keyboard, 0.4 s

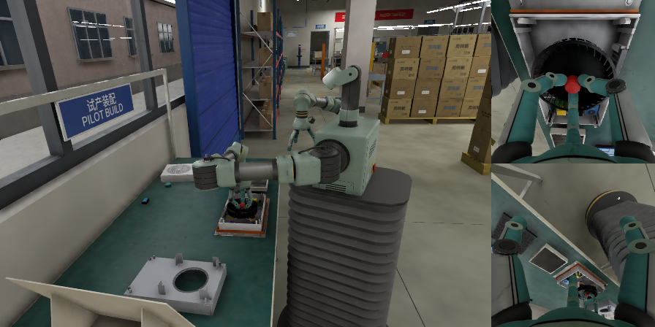R 269 501 1519, -1 100 0, 16 0 -99, 142, tips 0 -82 147, 71 41 146, -71 41 146. L -37 644 1159, 4 100 0, -92 3 -39, 21, tips 0 17 146, 16 -10 146, -17 -10 146. Base. Camera 1545, -1 36 93, 100 3 0

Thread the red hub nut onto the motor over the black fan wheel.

L> s1 x15 thumb 0 -1 0 index -3 1 -2 middle 3 1 -2
